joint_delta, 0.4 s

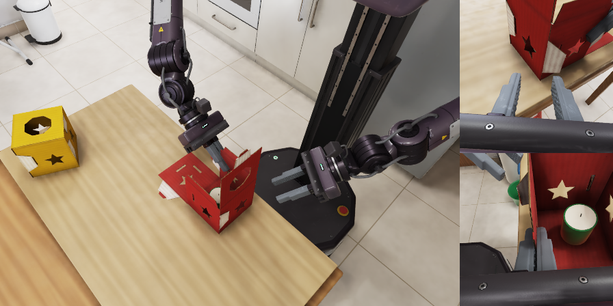R joints 51 42 -99 82 -20 24 34, 422 -31 838, 0 82 -57, 100 1 1, 1. L joints -33 25 -16 107 -12 -6 7, 380 104 843, 70 -50 -50, -58 -81 0, 36. Torso joints 845. Base. Camera 763 289 1495, -45 -41 -79, -72 70 5

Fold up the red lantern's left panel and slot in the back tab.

R500500500499501502500499 L517468468469522500469509 B500500500
